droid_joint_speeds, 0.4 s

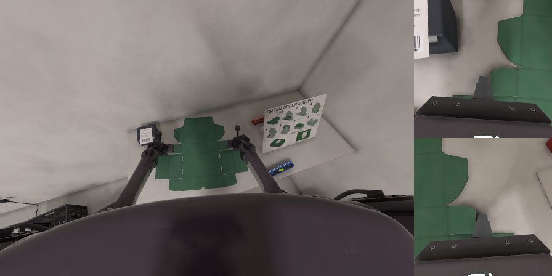R joints 6 6 -9 67 -3 -47 13, 545 -214 823, 42 -1 -91, -1 -100 0, 0. L joints 7 10 -15 66 -8 -46 23, 547 212 824, 42 0 -91, -1 -100 0, 0. Torso joints 941. Base. Head -5 59. Camera 124 -6 1636, 51 -5 -86, -9 -100 0

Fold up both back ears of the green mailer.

[-0.01, -0.02, -0.05, 0.06, 0.06, -0.05, 0.00, 1.00, -0.01, -0.02, -0.04, 0.05, 0.04, -0.05, 0.00, 1.00, 0.000, 0.000, 0.000, 0.000, 0.00, 0.00]
